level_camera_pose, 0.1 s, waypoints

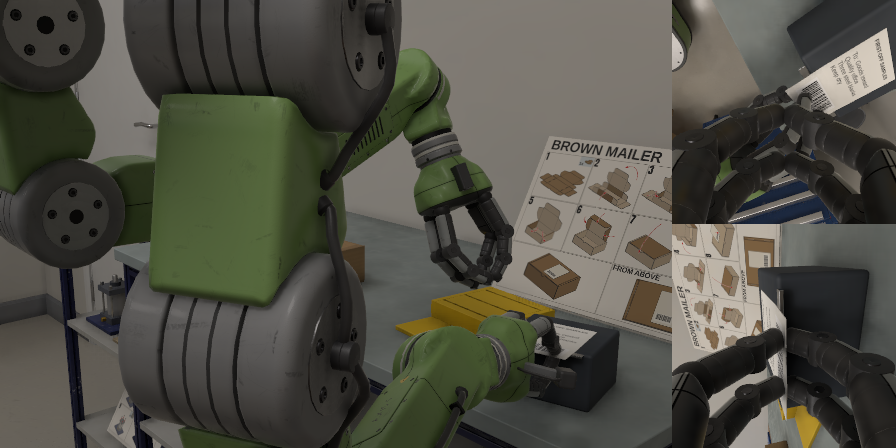R 242 384 938, 57 24 79, -14 97 -20, 0, tips 18 -6 146, 18 6 146, -18 5 146, -18 -7 146. L 179 298 975, 33 89 -31, 91 -21 36, 0, tips 19 6 146, 18 -7 146, -18 -6 146, -18 7 146. Base. Camera 462, 0 23 97, 100 1 0
R561596485557524579486597480000t500500500i500500500m500500500r500500500 L545575494533589469591479536000t500500500i500500500m500500500r500500500 B500500500

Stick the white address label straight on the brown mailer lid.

R560595484557524579486597480000t500509495i500488494m500489494r500512495 Lt500498499i500503498m500504498r500497498
